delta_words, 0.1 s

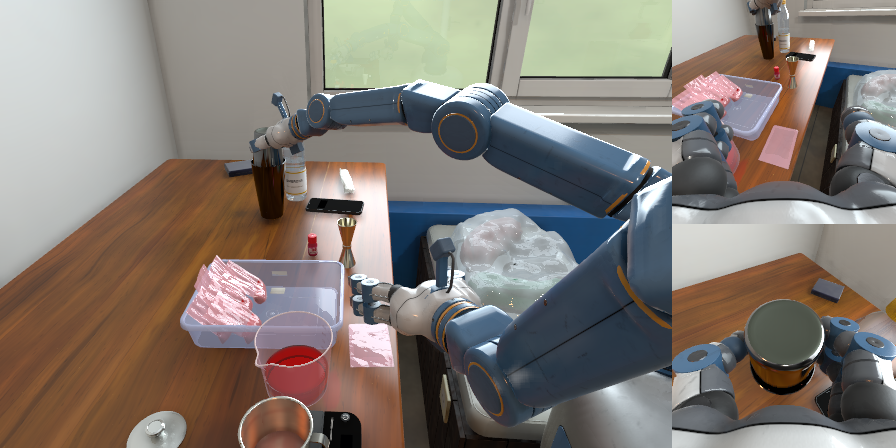R -165 303 984, -69 46 56, 64 1 77, 56, tips 0 -40 115, 20 37 117, -10 40 117. L 91 341 460, -30 24 92, 95 0 31, 111, tips 0 67 116, 15 -66 117, -15 -66 117. Camera 1260, 0 47 88, 100 1 0

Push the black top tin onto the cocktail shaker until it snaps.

R left 1 down 6 away 1 tipaway 0 close 15t500518495i499486496m500485496 L right 0 tipaway 0 close 1t500500500i500501500m500500500
